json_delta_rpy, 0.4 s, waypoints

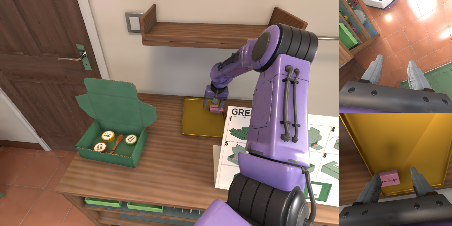R 418 -657 67, 12 -14 -98, 79 62 1, 66. L 455 278 199, 0 0 -100, 0 100 0, 56. Base. Head -44 43. Camera 110 -58 607, 53 -51 -68, -69 -72 0

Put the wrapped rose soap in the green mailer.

{"right": {"position": {"x": 2.8, "y": -51.9, "z": -5.9}, "rotation": {"roll": -1.5, "pitch": -0.8, "yaw": 0.6}}, "left": {"position": {"x": 0.1, "y": 0.1, "z": -0.1}, "rotation": {"roll": 0.1, "pitch": 0.0, "yaw": 0.0}}}
